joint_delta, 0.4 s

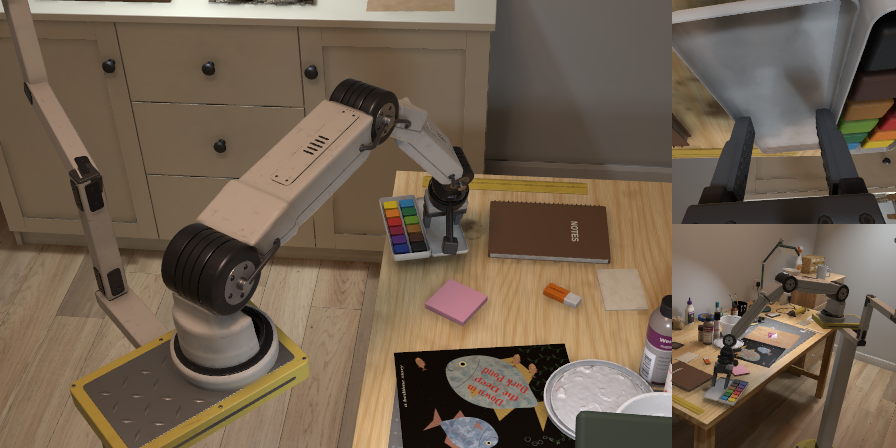R joints -17 76 64 40 27 -77, 683 231 30, 21 37 -91, -87 50 0, 44. Camera -288 -844 1209, 44 64 -63, 80 -60 -5

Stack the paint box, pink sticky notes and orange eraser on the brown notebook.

R532462515369444809508
